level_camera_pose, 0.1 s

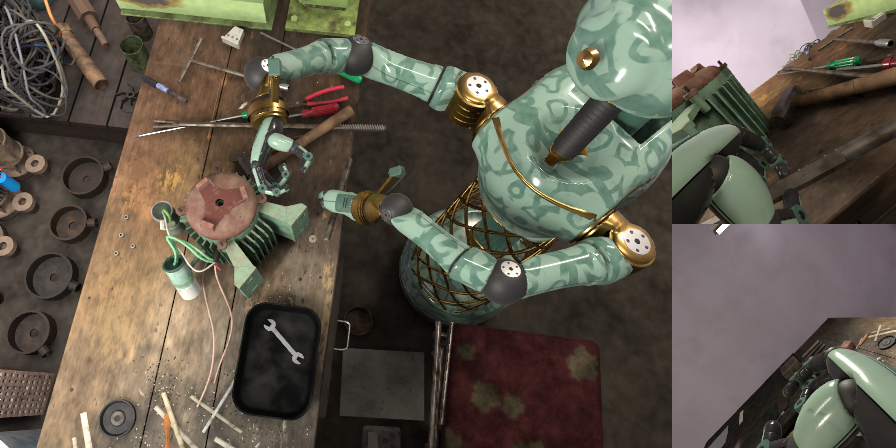R -57 700 301, 74 0 -67, -67 10 -74, 17, tips 14 19 91, 15 60 92, 6 37 62. L 0 979 373, -6 97 25, 98 10 -15, 4, tips 15 -26 90, 17 -47 92, 5 -38 53. Camera 1023, 0 95 32, 100 0 0
R486675325574500433433510426017t500500500i500500500m500500500 L500745343494597525598510485004t500500500i500500500m500500500

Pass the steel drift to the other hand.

L501739342490597522597515479000t502491496i500509495
